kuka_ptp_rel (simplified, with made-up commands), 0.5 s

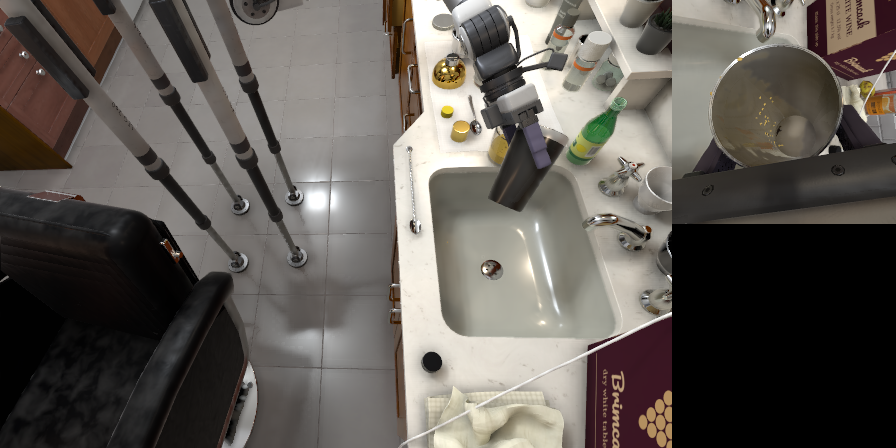R joints -11 90 83 99 111 47 -99, 718 -487 1027, 31 -74 -60, -8 -64 76, 76. Torso joints 632. Camera 390 -857 1565, -4 48 -88, 99 -10 -9

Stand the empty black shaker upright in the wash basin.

PTP_REL {A1 11.19, A2 5.85, A3 4.12, A4 -10.81, A5 -5.64, A6 2.82, A7 18.04}
GRIP(66.7)
SET_torso({t1 -1.4})
